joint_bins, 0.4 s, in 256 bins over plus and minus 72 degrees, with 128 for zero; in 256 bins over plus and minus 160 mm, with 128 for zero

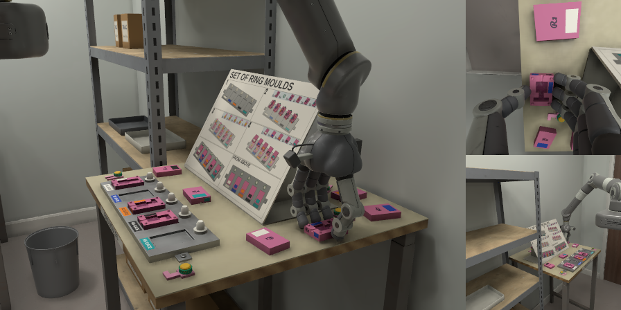R joints 48 73 31 85 141 -44 107, 594 -250 28, 0 4 -100, 0 100 4, 40, tips 0 -36 175, 30 27 178, 0 27 178, -30 27 178. Torso joints 981. Base. Camera 95 -827 376, 45 85 -28, 89 -46 0

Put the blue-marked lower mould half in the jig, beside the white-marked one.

137 113 129 149 126 134 127 42 128 128 128 128 127 128 128 127 128 128 127 128 128 128 128 128
